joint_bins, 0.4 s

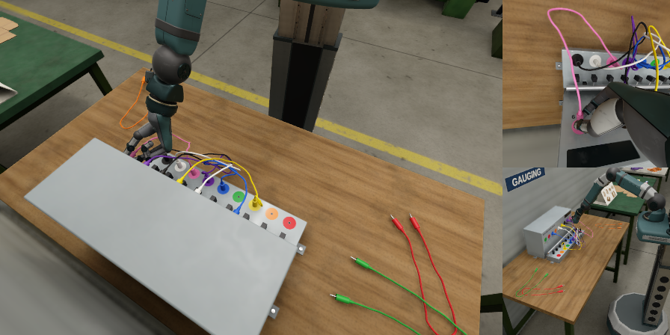R joints 19 62 85 -6 -144, 712 -253 984, 72 -61 -32, 2 48 -87, 1, tips 18 35 125, 17 57 126, 6 45 63. Torso joints 829. Camera 929 135 1447, -51 -20 -83, -35 94 -1

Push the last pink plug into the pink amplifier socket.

128 127 136 116 123 0 127 124 130 127 133 130 128 127 129 128
